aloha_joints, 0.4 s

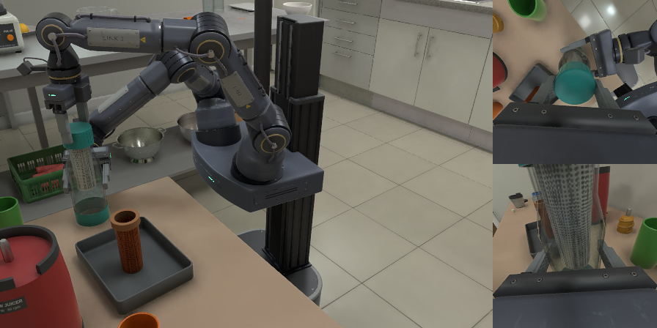R joints 125 -77 120 87 132 82 56, 555 182 105, 23 95 -21, 97 -24 0, 79. L joints -14 35 4 55 -21 95 157, 552 169 243, 0 0 -100, -62 -78 0, 66. Torso joints 406. Base. Camera 629 1156 659, -41 -78 -48, -89 46 1
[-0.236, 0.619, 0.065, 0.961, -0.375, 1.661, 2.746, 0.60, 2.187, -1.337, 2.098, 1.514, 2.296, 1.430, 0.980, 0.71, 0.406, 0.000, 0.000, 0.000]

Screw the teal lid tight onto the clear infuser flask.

[-0.227, 0.619, 0.061, 1.001, -0.372, 1.621, 2.749, 0.51, 2.188, -1.337, 2.098, 1.514, 2.297, 1.431, 0.979, 0.63, 0.406, 0.000, 0.000, 0.000]
